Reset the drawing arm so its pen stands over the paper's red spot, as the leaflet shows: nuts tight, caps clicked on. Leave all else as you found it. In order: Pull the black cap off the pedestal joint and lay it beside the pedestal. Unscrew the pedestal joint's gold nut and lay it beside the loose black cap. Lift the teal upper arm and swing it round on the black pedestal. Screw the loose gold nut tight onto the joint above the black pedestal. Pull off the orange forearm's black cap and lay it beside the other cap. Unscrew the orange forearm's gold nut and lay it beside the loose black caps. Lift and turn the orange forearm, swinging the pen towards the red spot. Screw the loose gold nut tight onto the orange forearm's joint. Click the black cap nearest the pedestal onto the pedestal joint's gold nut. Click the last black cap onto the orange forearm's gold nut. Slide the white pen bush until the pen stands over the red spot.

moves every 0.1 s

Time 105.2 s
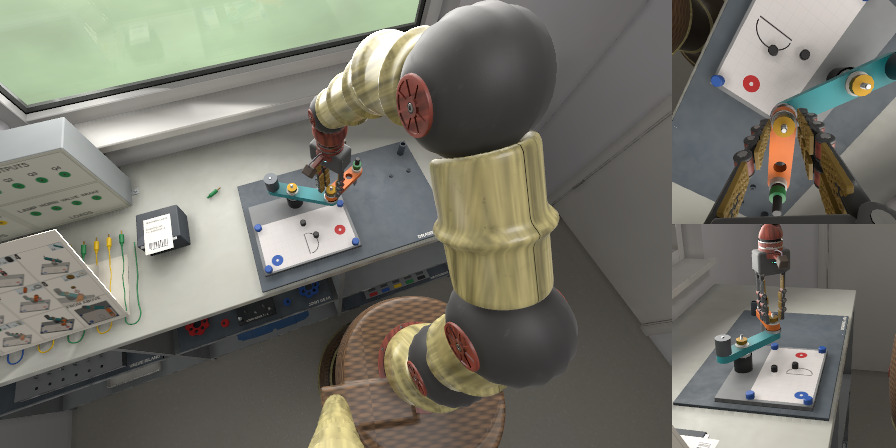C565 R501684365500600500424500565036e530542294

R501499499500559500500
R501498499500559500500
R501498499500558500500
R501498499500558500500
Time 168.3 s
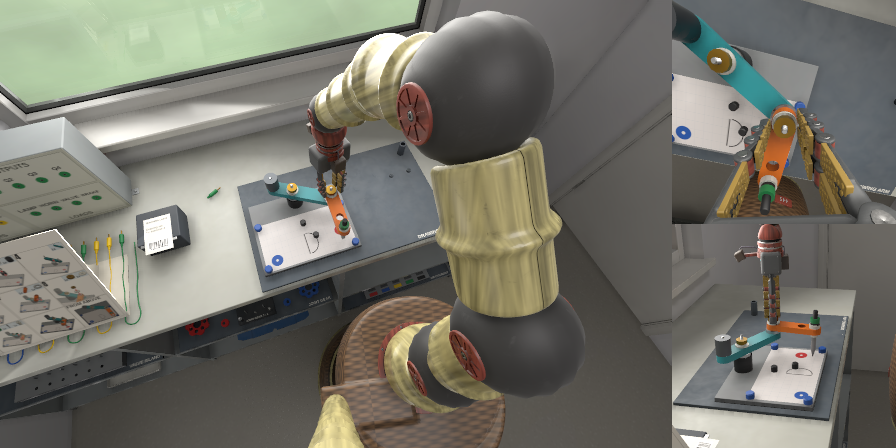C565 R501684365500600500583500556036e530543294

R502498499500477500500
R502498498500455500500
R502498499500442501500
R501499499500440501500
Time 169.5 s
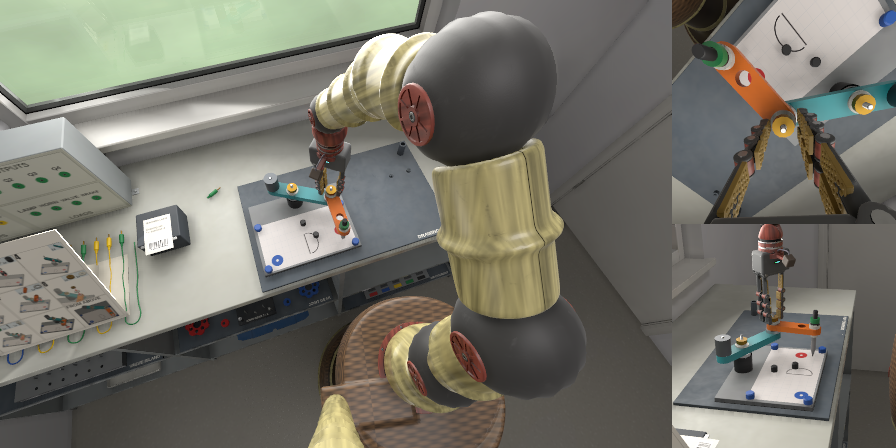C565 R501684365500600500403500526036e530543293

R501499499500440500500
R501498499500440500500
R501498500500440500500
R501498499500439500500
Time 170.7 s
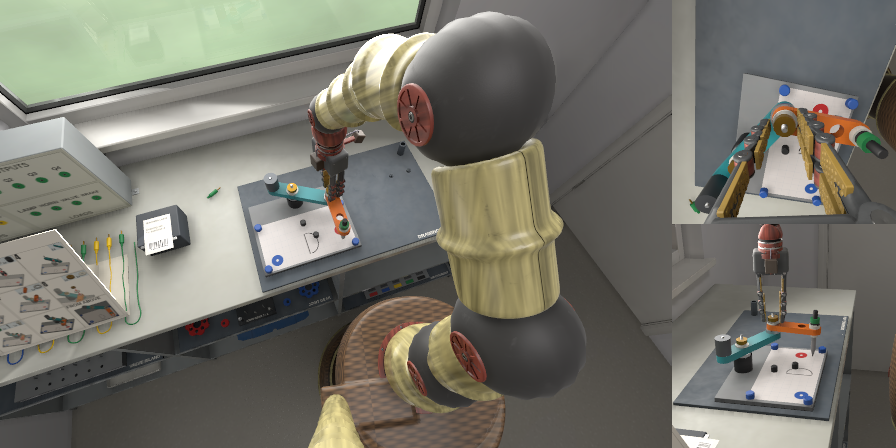C565 R501684365500600500554500416036e530543293

R501498499500439500500
R501498499500440500483
R501498499500440500500
R501498499500443501500
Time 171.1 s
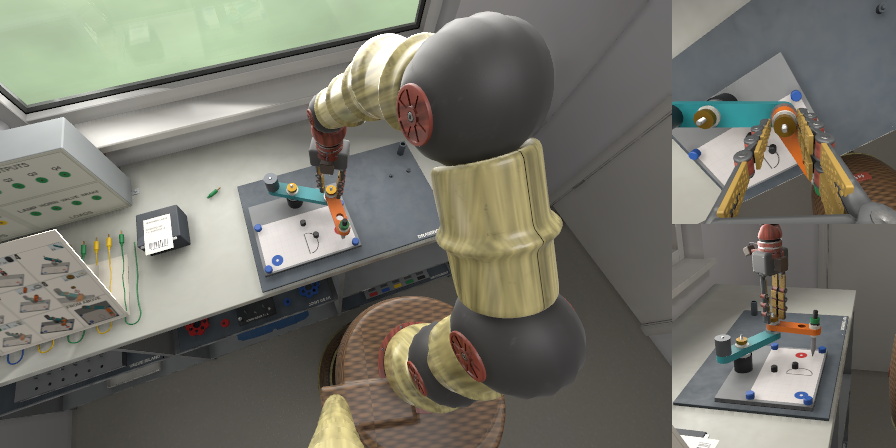C565 R501684365501600500599499483036e530543294

R501499499500462501500
R502499499
hold
hold
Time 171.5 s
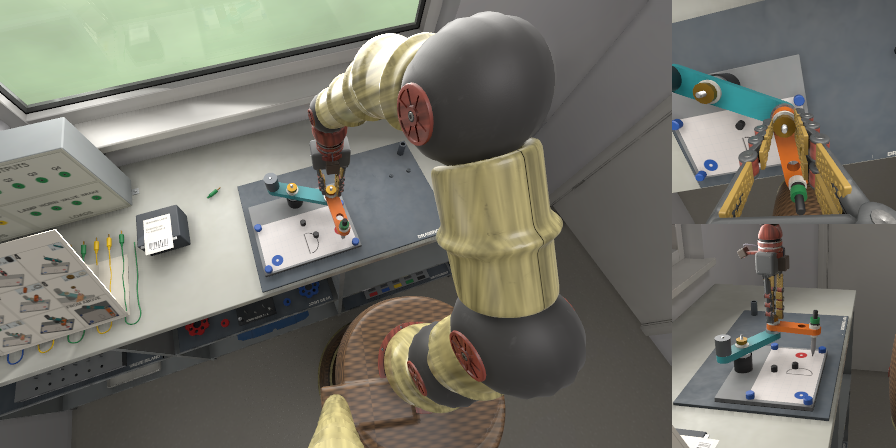C565 R501684365500600500599500516028e530543294

hold
hold
R501498499500523500500
R501498499500546500500
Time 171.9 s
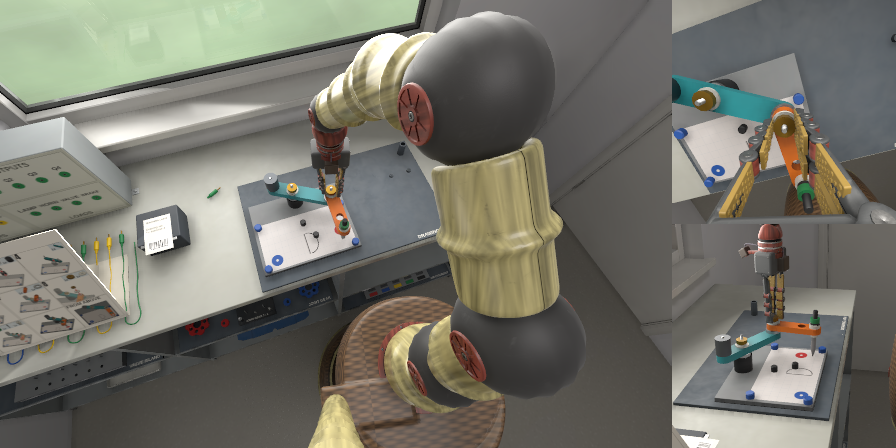C565 R501684365500600500600500507027e530543294

R501498499500560500500
R501498499500560500500
R501498499500560500500
R501498499500560500500
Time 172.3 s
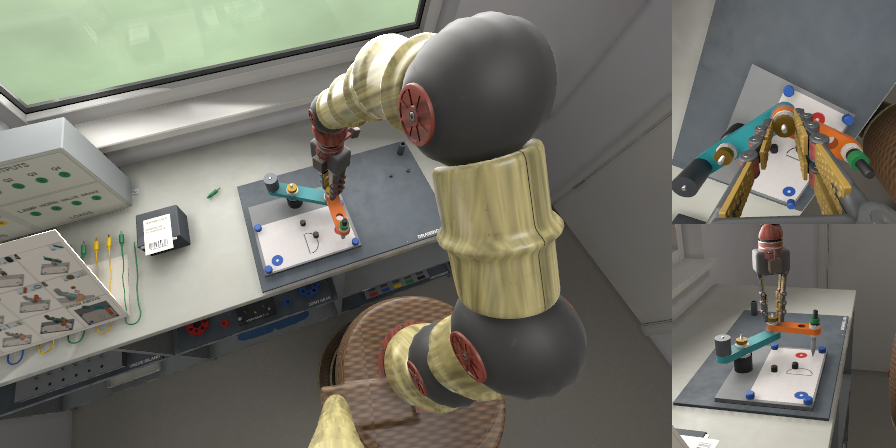C565 R501684365500600500565500424027e530543293

R501498499500561500500
R501498499499561500500
R501498499499561500500
R500498499499560500500
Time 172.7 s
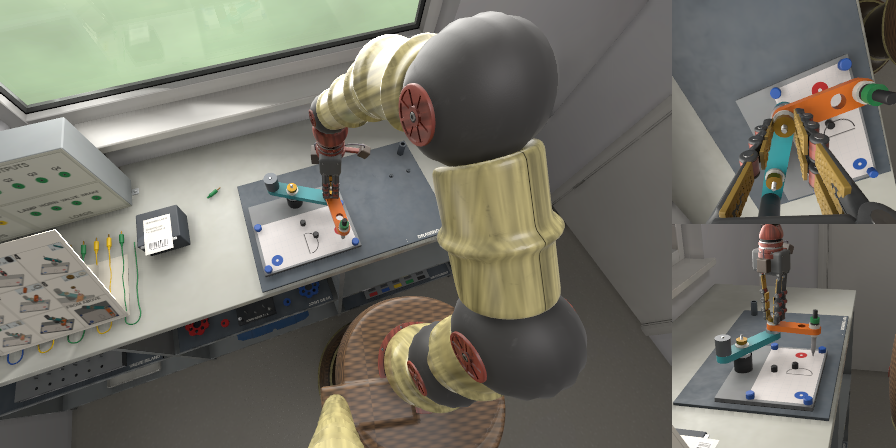C565 R501684365500600500487500401027e530543293

R500498499499560500500
R500498499499560500500
R500498499499561500500
R500498499500561500500
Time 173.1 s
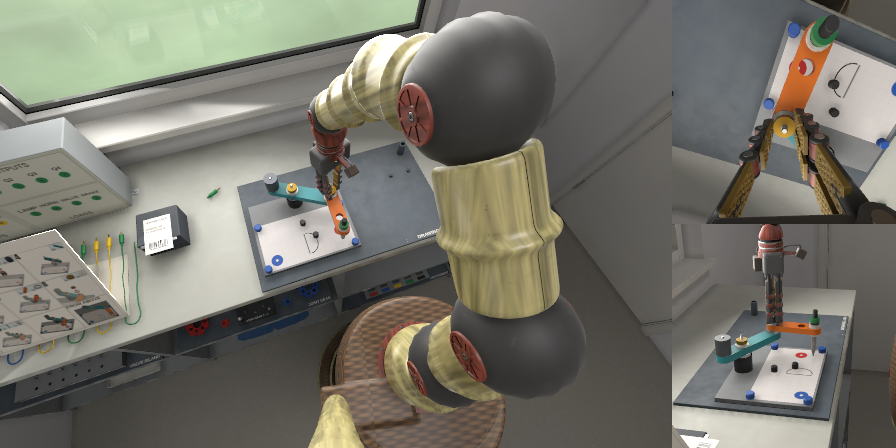C565 R501684365501600500418501443027e530543293

R500498499500561501500
R500498499500560501500
R500498499500560500500
R500498500500561500500
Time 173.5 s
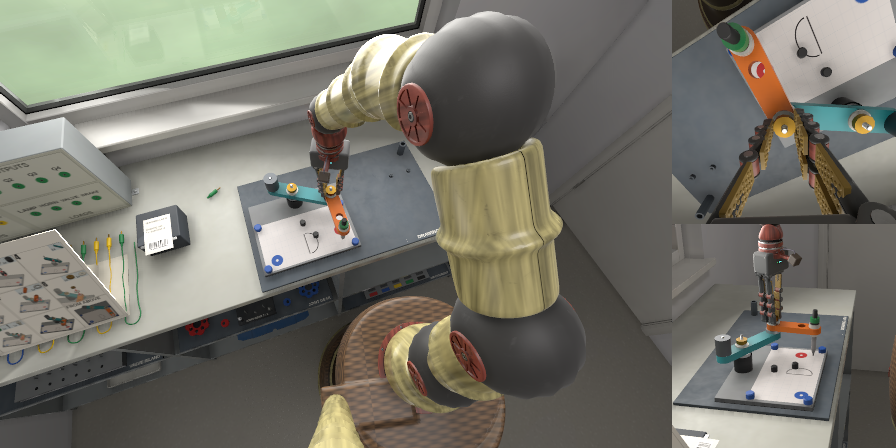C565 R501684365501600500401500512027e530543294

R500498500500561500500
R500498500500561500500
R500498500500560500500
R500498500500560500500
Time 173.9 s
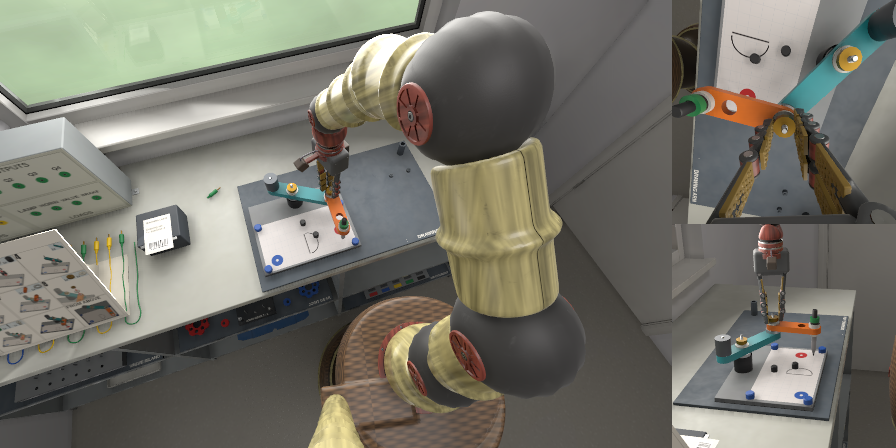C565 R501684365500600500451500587027e530543294

R500498500500561500500
R500498500500561500500
R501498500500561500500
R501498500500560500500
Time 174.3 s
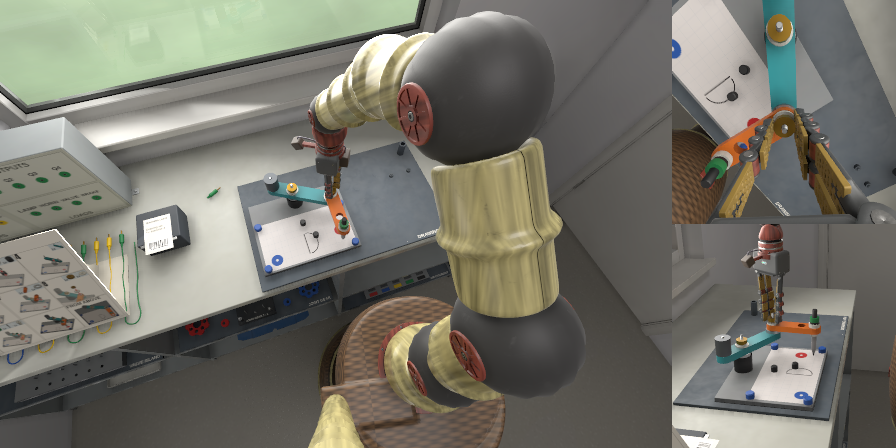C565 R501684365500600500532500595027e530543294

R501498500500560500500
R501498500500557500514
R501498499500538500509
R501498499500516500500
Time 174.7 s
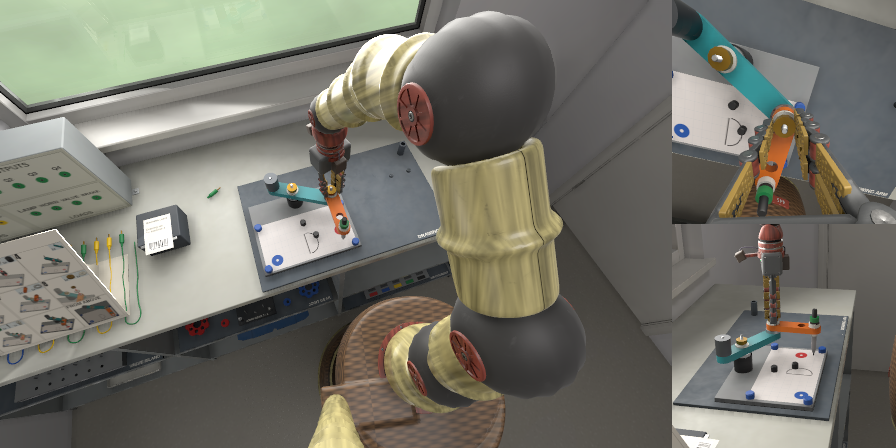C565 R501684365500600500583500556030e530543294

hold
hold
hold
R501499499500496500500
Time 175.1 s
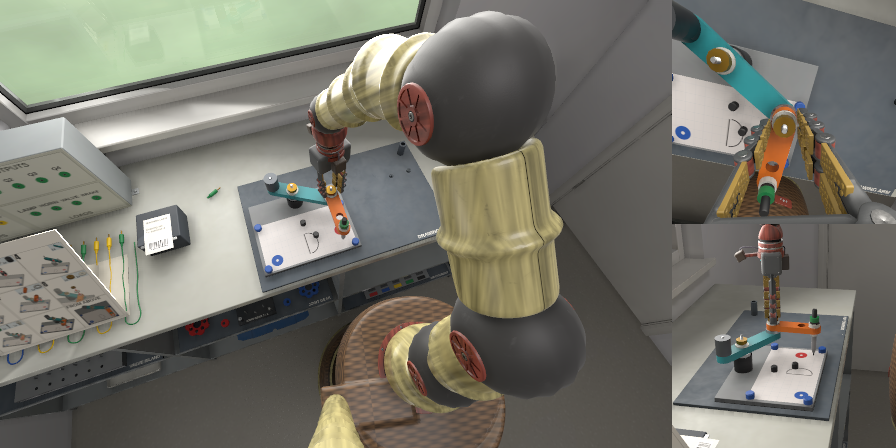C565 R501684365500600500583500556036e530543293

R501499499500477500500
R501499499500455500500
R501498499500442500500
R501498499500440500500
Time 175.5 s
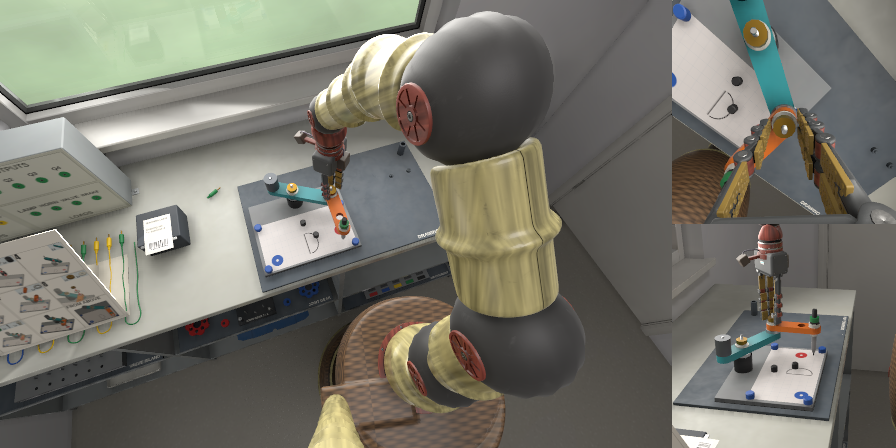C565 R501684365500600500545500589036e530543294

R501498499500440500500
R502498499500440500500
R502498499500439501500
R501498499500439501500
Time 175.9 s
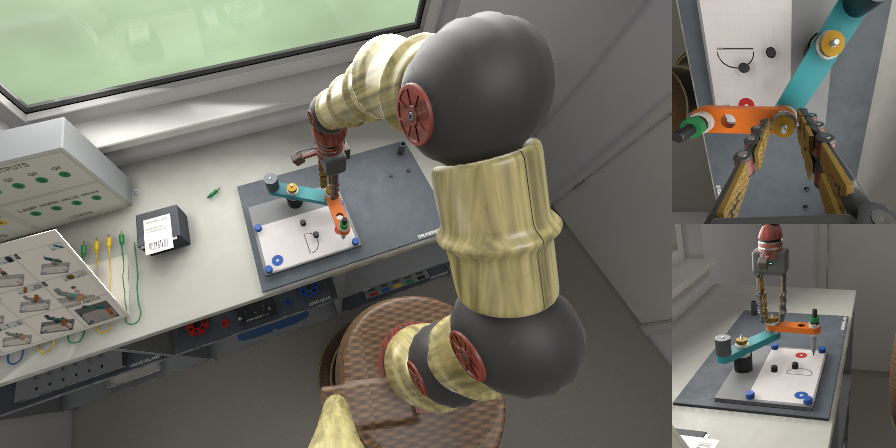C565 R501684365500600500454500589036e530543294

R501499499500440500500
R501499499500440500500
R501499499500440500500
R501498499500439500500
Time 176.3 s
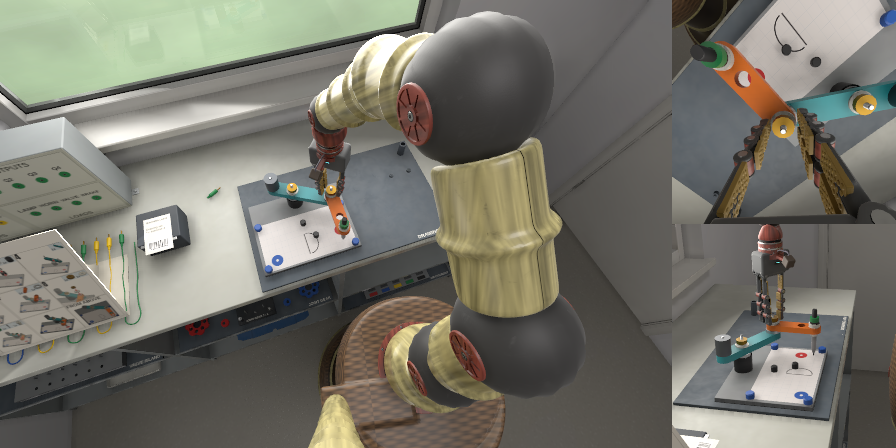C565 R501684365500600500404500526036e530543294

R501498499500439500500
R501498499500440501500
R501498499500440501500
R502498499500440500500
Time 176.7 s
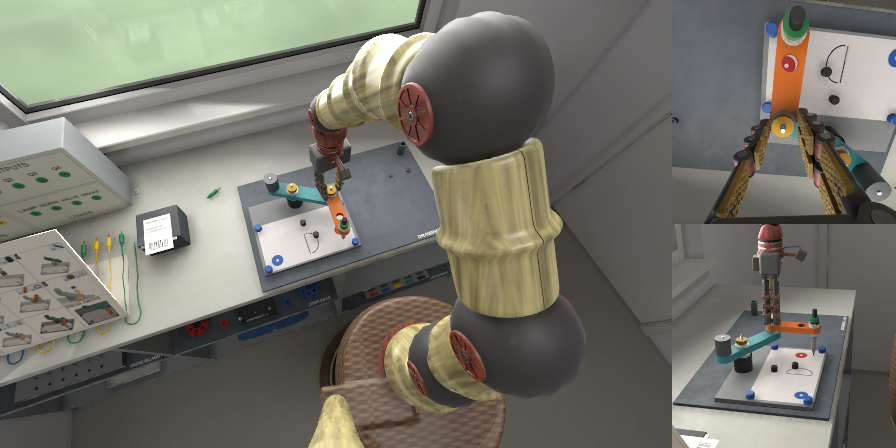C565 R501684365500600500416500446036e530543294

R502498499501439500500
R501499499501440500500
R501499499500440500500
R501498499500440500500
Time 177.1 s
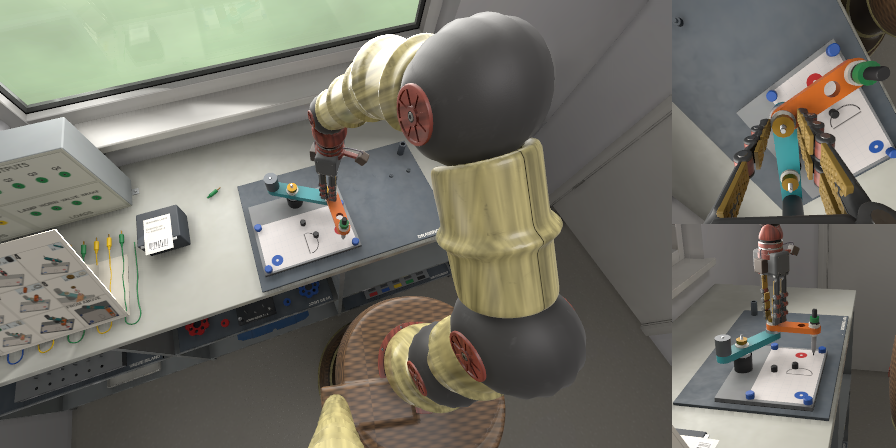C565 R501684365500600500484500401036e530543294

R501498500500439501500
R501498499500439501500
R501498499500440500500
R501498499501440500500
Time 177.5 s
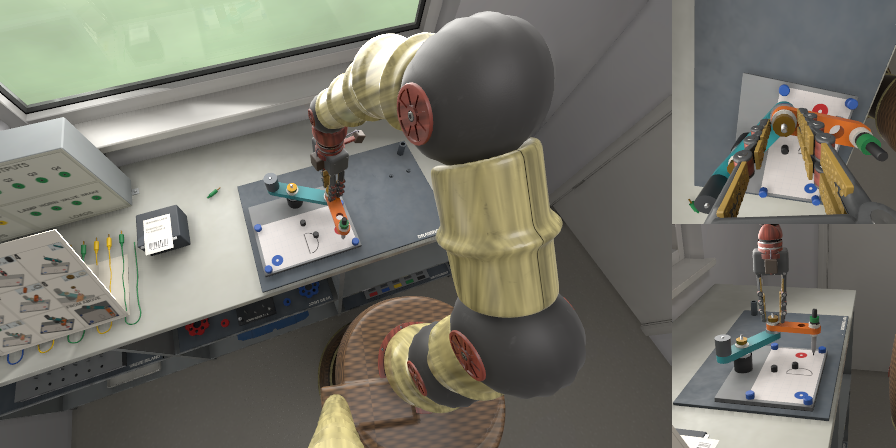C565 R501684365500600500562500422036e530543294

R501499499501440500500
R501499499500439500483
R501498499500440500500
R501498499500444501500
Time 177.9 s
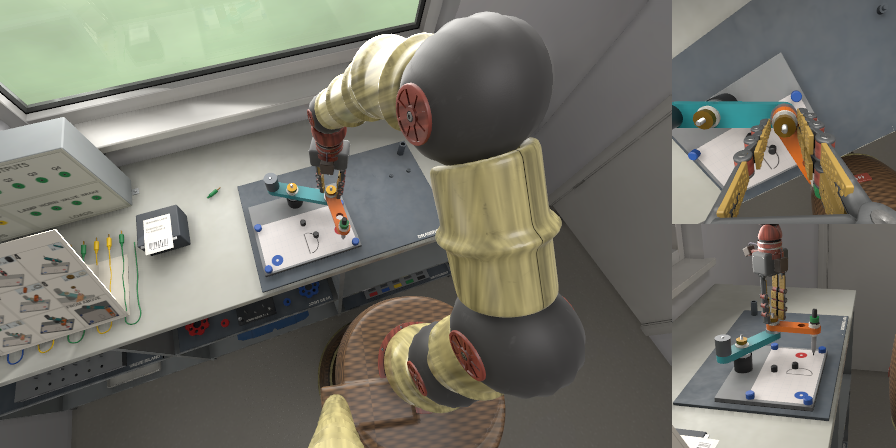C565 R501684365500600500600500493036e530543294

R501498499500463501500
R502498499500484500500
R501498499
hold
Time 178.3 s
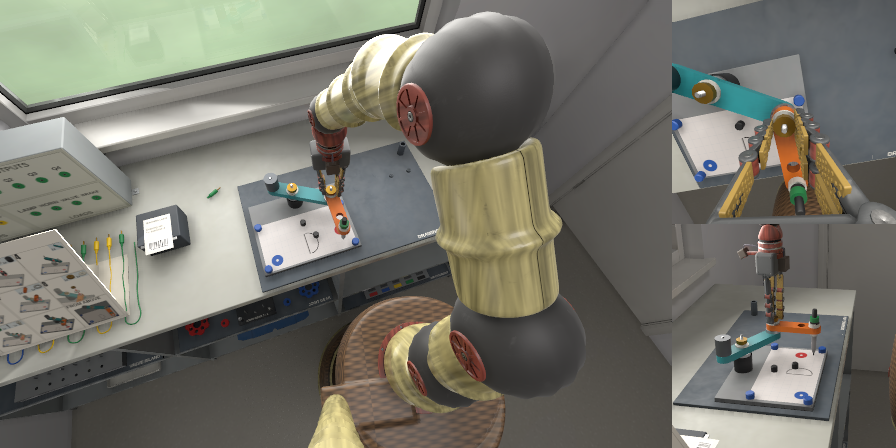C565 R501684365500600500599500517028e530543294

hold
hold
hold
R501498499500523500500
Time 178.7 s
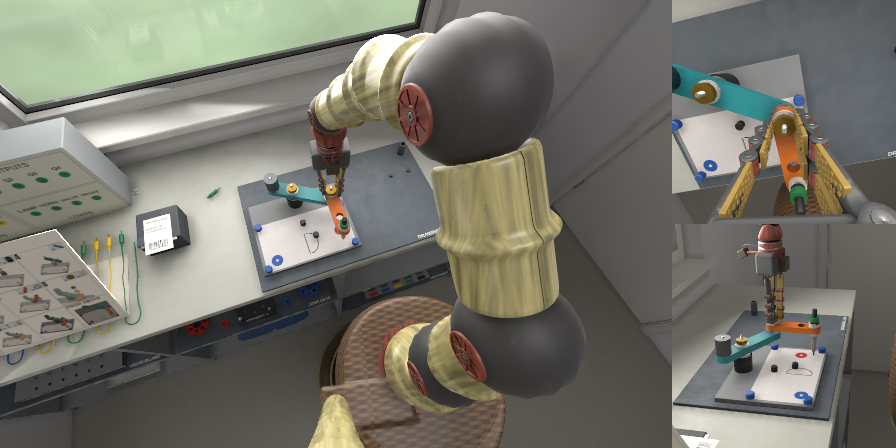C565 R501684365500600500599500515027e530543294

R501498499500546500500
R501498499500560500500
R501498499500560500500
R501498499500561500500
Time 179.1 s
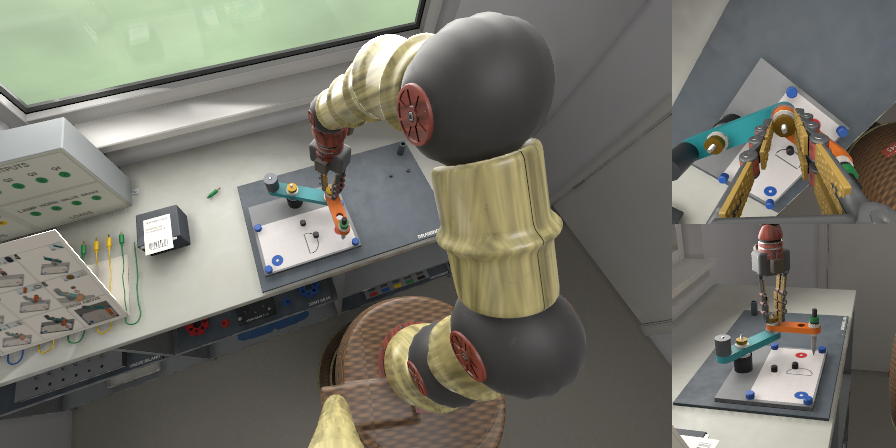C565 R501684365500600500585500448027e530543293

R501498499500561500500
R501498499500560500500
R501498499500560500500
R501498499500560500500
